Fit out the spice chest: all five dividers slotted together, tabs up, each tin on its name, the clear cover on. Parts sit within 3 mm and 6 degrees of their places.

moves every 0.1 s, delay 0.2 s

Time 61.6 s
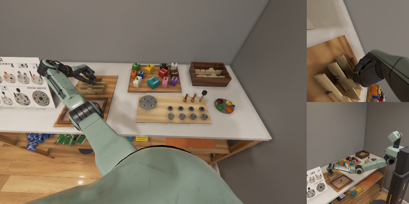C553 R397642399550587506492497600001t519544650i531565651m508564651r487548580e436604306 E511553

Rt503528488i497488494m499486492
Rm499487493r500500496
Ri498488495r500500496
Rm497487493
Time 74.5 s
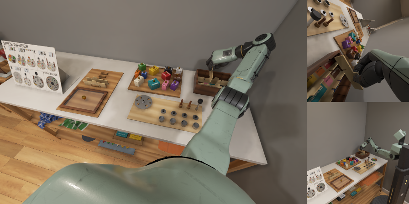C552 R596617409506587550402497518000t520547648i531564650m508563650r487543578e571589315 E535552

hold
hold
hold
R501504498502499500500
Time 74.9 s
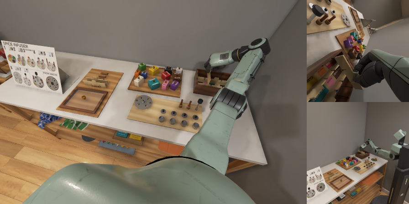C552 R596621409506587550402497517000t520547648i531564650m508563650r487543578e571590315 E535552

R501509497504499500500
R501508498
R500505500501500500500
R498502500
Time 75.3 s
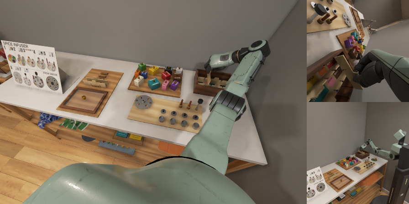C552 R596623409505585553401496516000t520547648i531564650m508563650r487543578e571594314 E535552

R497501500501501500500
R498500501500502500500
R498500501499502500500
R498501501
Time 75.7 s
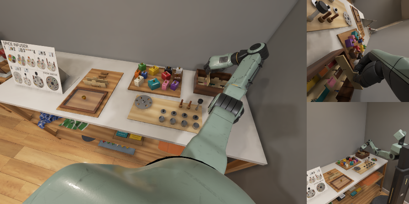C552 R595624409506584553402496518000t520546648i531564650m508563650r487543578e570597313 E535552

R499502501
R501502501499499500500
R502502501498497500500
R502502500
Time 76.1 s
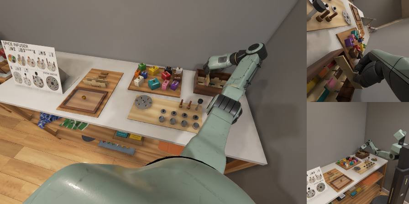C552 R595625409507585553402496518000t520546648i531564649m508563650r487543578e570596314 E535552

R501501498499499501500
R501501498499501501500
R502500499499503500500
R502500499500504500500
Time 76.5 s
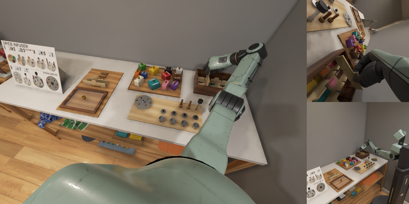C552 R596626409505586551401496516000t520546648i531564650m508563650r487543578e571593314 E535552

R502500499500503500500
hold
hold
R499501500499497500500
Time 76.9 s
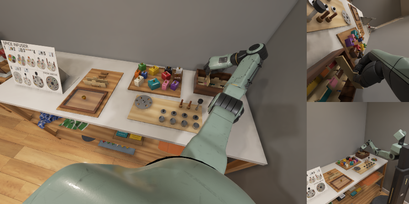C552 R596626409507586550402496520000t520546648i531564650m508563650r487543578e571595314 E535552

R497501500499495500500
R496500500500495500500
R497500500500496500500
R498501499
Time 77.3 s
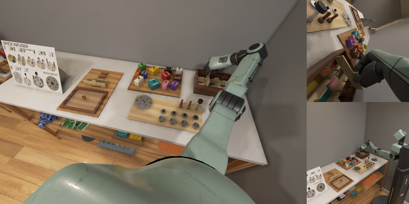C552 R596626409504586550401496516000t520546648i531564650m508563650r487543578e571591315 E535552

R500502499499500500500
R501503500499502500500
R502503500499503500500
R501502500
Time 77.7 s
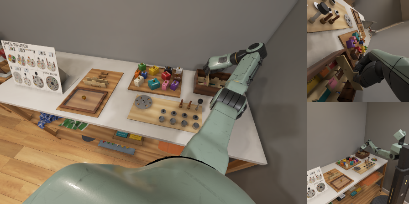C552 R595627409504587550401496515000t520547648i531564650m508563650r487543578e571590315 E535552

hold
hold
R500503500
R501507500500499501500
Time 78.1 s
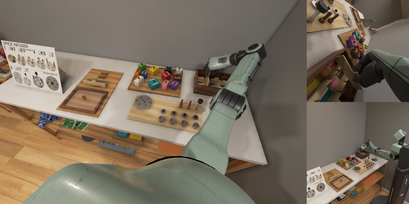C552 R596627409505587549401496516000t520547648i531564650m508563650r487543578e571591315 E535552

R501511500
R500514500
R500517500
R500518500
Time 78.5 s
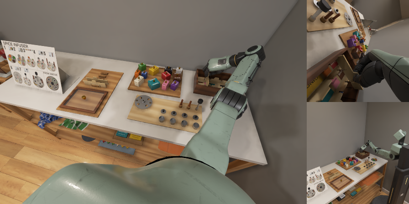C552 R596632409503587549401495515000t520546648i531564650m508563650r487543578e571591315 E535552

R500517499
R500516499
R500513500
R500510500
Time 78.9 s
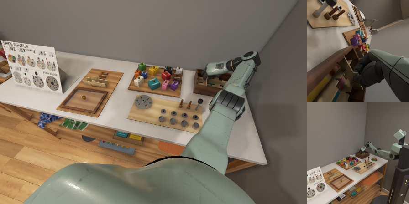C552 R596640409503587549401495515000t520546648i531564650m508563650r487543578e571593314 E535552

R500506500
R500504500
hold
hold
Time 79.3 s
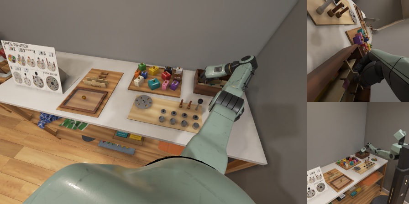C552 R596643409503587549401495515000t520547648i531564650m508563650r487543578e571593314 E535552

R500501500t502520492i498491496m499490495r500498502
Rt501507498i499497499m500496498r500499501
R500500500t500499500i500501500m500501500r500500499
R500498500
R500495500i500501500m500501500r500501499
R500491500t500500499i500501500m500501500
